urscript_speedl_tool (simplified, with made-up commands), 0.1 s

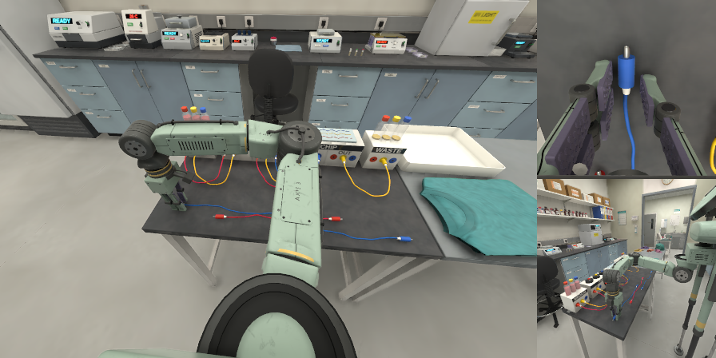R -292 489 350, 0 100 0, 11 0 99, 24. Base. Head 5 47. Camera 509, 0 73 68, 100 0 0

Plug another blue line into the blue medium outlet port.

speedl(in_tool([0.000, 0.000, 0.000, 0.00, 0.00, 0.00]), a=5)
rq_move(254)
set_base([0.000, 0.000, 0.00])
set_head([0.00, 0.00])
